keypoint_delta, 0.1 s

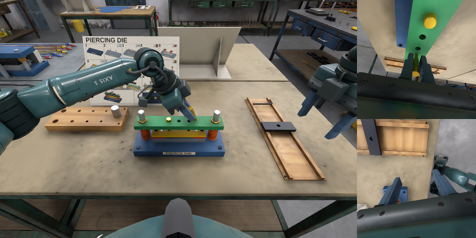R 331 268 277, 0 100 0, 27 0 -96, 68. L 39 341 387, 54 84 4, -2 -3 100, 14. Base. Head 0 43. Camera 480, 0 68 73, 100 0 0

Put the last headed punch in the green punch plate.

R500501502501500499501500499 L503513500496504484495502512 B500500500
